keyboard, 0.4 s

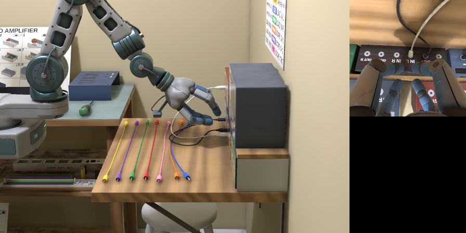R 103 508 1709, 79 61 -1, 43 -54 73, 32, tips 0 -24 158, 24 0 158, 0 27 158, -28 0 159. Base. Camera 604, 0 29 96, 100 2 0

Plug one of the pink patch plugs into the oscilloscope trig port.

> a23 r55 s38 i3 e13 j9 x3 middle 0 -1 0 ring 1 0 0
